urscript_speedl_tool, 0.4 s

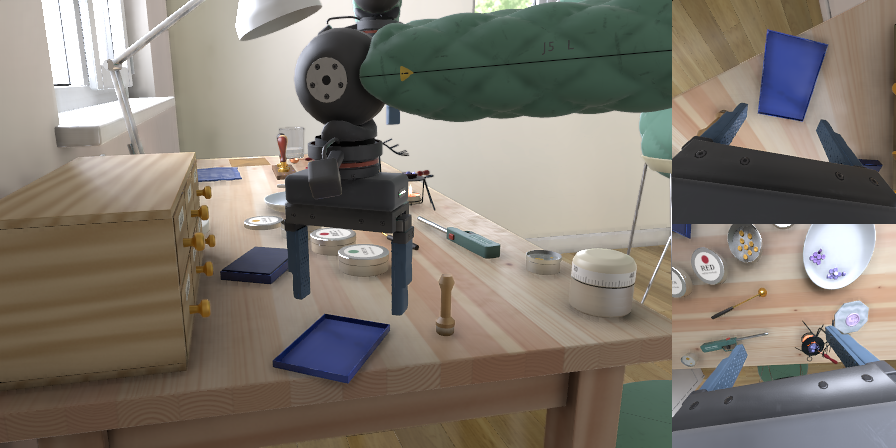R 70 69 977, 0 100 0, -35 0 94, 110. L 8 212 526, 1 100 0, -90 1 43, 97. Camera 253, -1 26 97, 100 2 0

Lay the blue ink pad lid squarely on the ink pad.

speedl(in_tool([0.000, -0.001, -0.001, 0.00, 0.00, 0.00]), a=5) # right
rq_move(0) # right
speedl(in_tool([0.015, -0.004, 0.032, 0.00, 0.00, -0.04]), a=5) # left
rq_move(30) # left
